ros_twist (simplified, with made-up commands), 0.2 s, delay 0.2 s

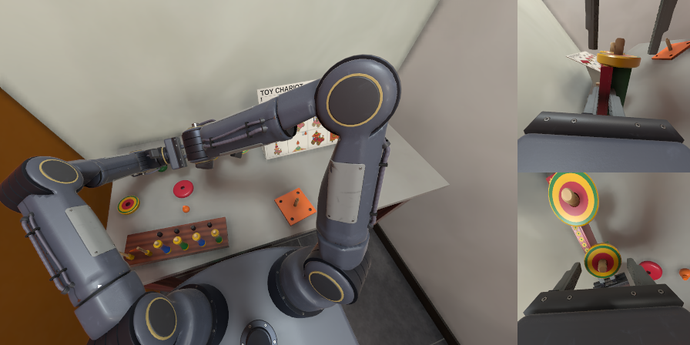R 501 15 175, 63 -1 -78, -74 29 -60, 85. L 571 37 124, 1 -100 0, -76 -1 -65, 17. Base. Camera 43 -20 670, 54 -17 -82, -29 -96 0

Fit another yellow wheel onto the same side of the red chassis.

right_twist: {linear: {x: -0.192, y: 0.053, z: 0.020}, angular: {x: 0.32, y: 0.51, z: -0.90}}
right_gripper: {position: 0.045}
left_twist: {linear: {x: -0.053, y: -0.011, z: -0.016}, angular: {x: 0.08, y: -0.46, z: -0.02}}
left_gripper: {position: 0.000}
cmd_vel: {linear: {x: 0.000, y: 0.000}, angular: {z: 0.00}}
